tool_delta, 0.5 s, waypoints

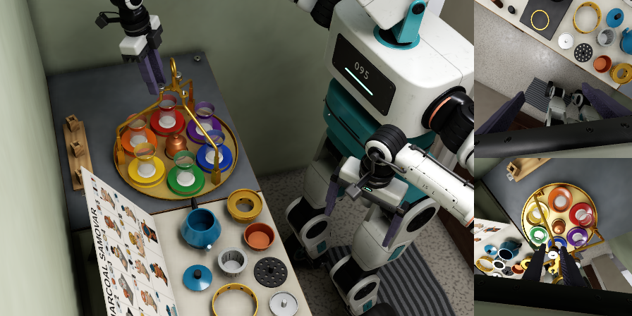R -147 1080 1148, 23 97 -8, 33 0 94, 32. L 318 1094 749, 0 100 0, -83 0 55, 128. Base. Camera 1352, 4 76 65, 100 -5 0

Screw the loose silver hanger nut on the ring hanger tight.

R496494501469499374496 L499500500 B500500500
